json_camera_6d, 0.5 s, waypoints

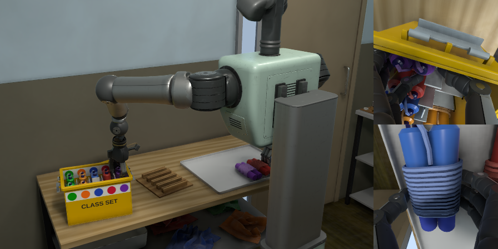R 471 197 2152, 6 93 36, -87 22 -43, 68, tips 0 -45 145, 23 41 146, 0 41 146, -23 40 146. L -292 221 1748, -5 90 43, 50 39 -77, 63, tips 0 12 143, 23 -68 147, 0 -69 147, -23 -26 147. Base. Camera 963, -1 -94 -35
{"right": {"position": [0.471, 0.197, 2.152], "rotation": [0.482, 0.291, -0.826, -0.874, 0.222, -0.432], "gripper": 0.068, "thumb": [0.000, -0.045, 0.145], "index": [0.023, 0.041, 0.146], "middle": [0.000, 0.041, 0.146], "ring": [-0.023, 0.040, 0.146]}, "left": {"position": [-0.292, 0.221, 1.748], "rotation": [0.863, -0.176, 0.474, 0.503, 0.392, -0.771], "gripper": 0.063, "thumb": [0.000, 0.012, 0.143], "index": [0.023, -0.068, 0.147], "middle": [0.000, -0.069, 0.147], "ring": [-0.023, -0.026, 0.147]}, "base": [0.000, 0.000, 0.000]}

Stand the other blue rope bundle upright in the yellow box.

{"right": {"position": [0.458, 0.159, 2.133], "rotation": [0.483, 0.290, -0.826, -0.874, 0.222, -0.432], "gripper": 0.054, "thumb": [0.000, -0.013, 0.138], "index": [0.023, 0.023, 0.144], "middle": [0.000, 0.023, 0.144], "ring": [-0.023, 0.022, 0.144]}, "left": {"position": [-0.292, 0.206, 1.744], "rotation": [0.863, -0.175, 0.474, 0.503, 0.391, -0.771], "gripper": 0.061, "thumb": [0.000, 0.012, 0.144], "index": [0.023, -0.066, 0.147], "middle": [0.000, -0.067, 0.148], "ring": [-0.023, -0.025, 0.147]}, "base": [0.001, 0.000, 0.000]}
